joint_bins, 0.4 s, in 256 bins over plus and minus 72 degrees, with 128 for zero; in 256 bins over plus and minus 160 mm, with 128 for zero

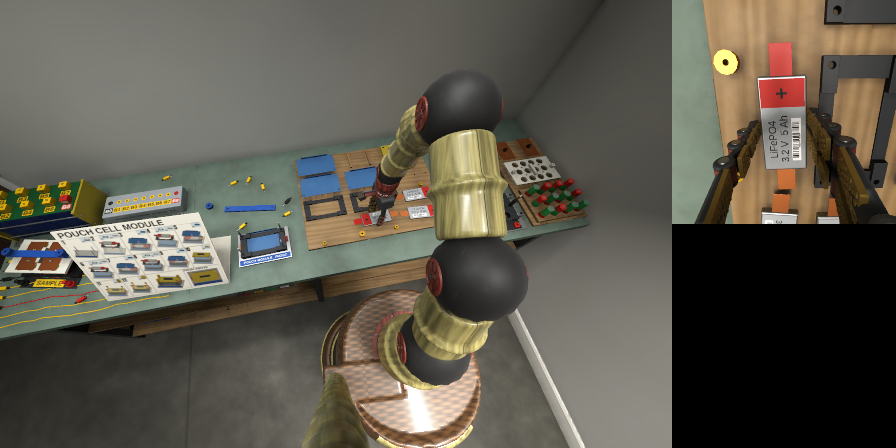R joints 3 21 40 98 1 21 78, 516 -24 38, 0 0 -100, 99 15 0, 55. Torso joints 272. Camera 41 185 943, 45 -4 -89, -9 -100 0

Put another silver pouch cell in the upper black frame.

128 124 127 130 128 131 128 96 128
